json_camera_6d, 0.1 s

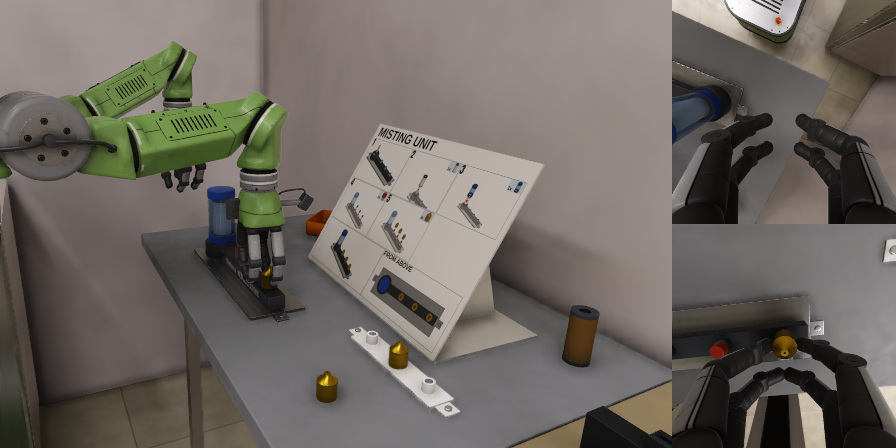R -128 86 913, -4 95 30, 40 29 -87, 23, tips 18 -18 147, 18 20 147, -18 6 142, -18 -7 142. L -342 -92 1213, -3 95 30, -76 -22 61, 25, tips 19 20 146, 18 -21 147, -18 -20 147, -18 20 146. Base. Camera 418, 4 -95 -30
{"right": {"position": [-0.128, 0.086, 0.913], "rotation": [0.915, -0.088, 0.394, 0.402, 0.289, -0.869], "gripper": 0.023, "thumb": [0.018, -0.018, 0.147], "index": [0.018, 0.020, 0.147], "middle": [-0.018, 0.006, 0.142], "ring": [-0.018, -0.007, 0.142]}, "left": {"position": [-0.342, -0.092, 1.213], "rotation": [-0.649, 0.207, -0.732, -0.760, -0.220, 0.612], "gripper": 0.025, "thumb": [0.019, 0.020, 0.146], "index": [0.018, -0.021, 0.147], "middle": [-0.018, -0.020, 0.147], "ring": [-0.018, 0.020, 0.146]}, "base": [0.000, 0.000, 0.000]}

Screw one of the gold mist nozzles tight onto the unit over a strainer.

{"right": {"position": [-0.129, 0.084, 0.919], "rotation": [0.998, 0.019, 0.065, 0.056, 0.301, -0.952], "gripper": 0.025, "thumb": [0.018, -0.020, 0.147], "index": [0.018, 0.021, 0.147], "middle": [-0.018, 0.008, 0.142], "ring": [-0.018, -0.009, 0.142]}, "left": {"position": [-0.342, -0.091, 1.213], "rotation": [-0.649, 0.206, -0.732, -0.760, -0.219, 0.612], "gripper": 0.025, "thumb": [0.019, 0.020, 0.146], "index": [0.018, -0.020, 0.147], "middle": [-0.018, -0.020, 0.147], "ring": [-0.018, 0.019, 0.147]}, "base": [0.000, 0.000, 0.000]}
